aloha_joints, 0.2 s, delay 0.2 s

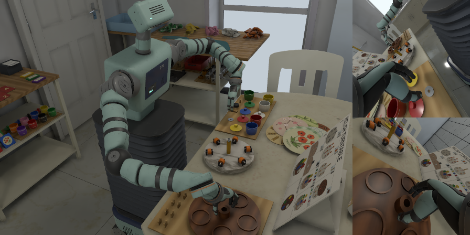R joints 45 58 -27 72 117 -79 -32, 568 -343 811, 0 1 -100, 50 86 0, 52, tips 13 7 105, 20 72 105, 6 72 105. L joints 16 79 -19 124 114 -65 -24, 370 264 836, 0 0 -100, -25 97 0, 32, tips 12 -17 104, 20 -61 105, 5 -61 105. Torso joints 203. Base. Camera 819 -1021 1637, -44 72 -53, 87 48 -7
[0.281, 1.374, -0.338, 2.163, 1.990, -1.130, -0.427, 0.40, 0.012, -0.017, 0.104, 0.020, -0.061, 0.105, 0.005, -0.061, 0.105, 0.778, 1.016, -0.473, 1.260, 2.039, -1.384, -0.563, 0.65, 0.013, 0.007, 0.105, 0.020, 0.072, 0.105, 0.006, 0.072, 0.105, 0.203, 0.000, 0.000, 0.000]

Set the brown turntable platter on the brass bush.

[0.281, 1.374, -0.338, 2.163, 1.990, -1.130, -0.427, 0.40, 0.012, -0.017, 0.104, 0.020, -0.062, 0.105, 0.005, -0.061, 0.105, 0.767, 0.993, -0.479, 1.243, 2.006, -1.359, -0.590, 0.65, 0.013, 0.007, 0.105, 0.020, 0.071, 0.105, 0.006, 0.071, 0.105, 0.203, 0.000, 0.000, 0.000]
